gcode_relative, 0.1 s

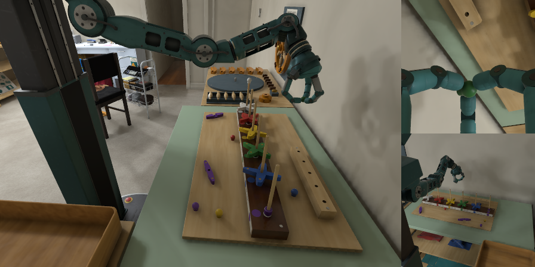R 737 8 194, 20 -4 -98, -47 87 -13, 14, tips 0 -15 135, 13 8 135, -14 8 136. Base. Camera 476 -694 476, -10 85 -51, 99 11 -1

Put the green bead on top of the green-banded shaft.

G91 G1 X-3.4 Y-2.5 Z0.2 A0.8 B-1.4 C-3.8 S0.1
